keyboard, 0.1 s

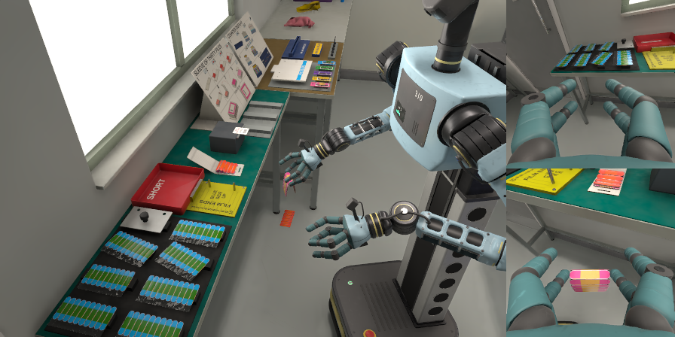R 100 889 1145, -81 58 -11, -13 0 99, 93, tips 19 -54 131, 19 55 131, -19 38 132, -19 -40 132. L 130 737 670, -95 30 -3, 2 17 98, 40, tips 19 28 131, 19 -28 131, -19 -28 131, -19 28 131. Base. Camera 1675, -2 60 80, 100 3 0

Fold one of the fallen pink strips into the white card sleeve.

R> a3 r8 w1 j1
